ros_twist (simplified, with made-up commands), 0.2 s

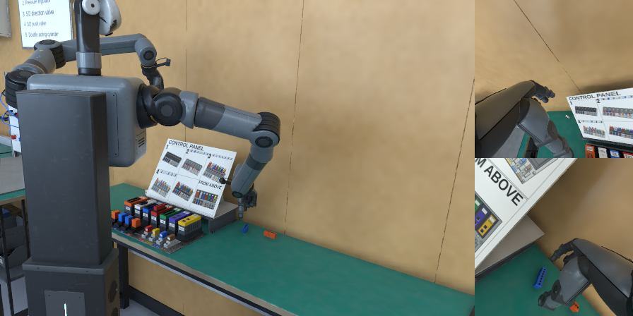R 474 -458 98, -1 2 -100, 95 -32 -2, 47, tips 17 3 124, 27 89 125, 6 44 75, -13 40 66. L 605 -52 551, 0 0 -100, -100 0 0, 96, tips 17 13 122, 29 -106 123, 6 -107 125, -18 -107 121. Base. Camera -993 -453 694, 97 2 -24, 4 -100 4

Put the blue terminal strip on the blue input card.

right_twist: {linear: {x: 0.056, y: -0.057, z: -0.135}, angular: {x: -0.03, y: 0.01, z: -0.24}}
right_gripper: {position: 0.047}
right_thumb: {thumb_x: 0.000, thumb_y: 0.000, thumb_z: 0.000}
right_index: {index_x: 0.000, index_y: 0.000, index_z: 0.000}
right_middle: {middle_x: 0.000, middle_y: 0.000, middle_z: 0.000}
right_ring: {ring_x: 0.000, ring_y: 0.000, ring_z: 0.000}
left_twist: {linear: {x: 0.000, y: 0.000, z: 0.000}, angular: {x: 0.00, y: 0.00, z: 0.00}}
left_gripper: {position: 0.096}
left_thumb: {thumb_x: 0.000, thumb_y: 0.000, thumb_z: 0.000}
left_index: {index_x: 0.000, index_y: 0.000, index_z: 0.000}
left_middle: {middle_x: 0.000, middle_y: 0.000, middle_z: 0.000}
left_ring: {ring_x: 0.000, ring_y: 0.000, ring_z: 0.000}
cmd_vel: {linear: {x: 0.000, y: 0.000}, angular: {z: 0.00}}
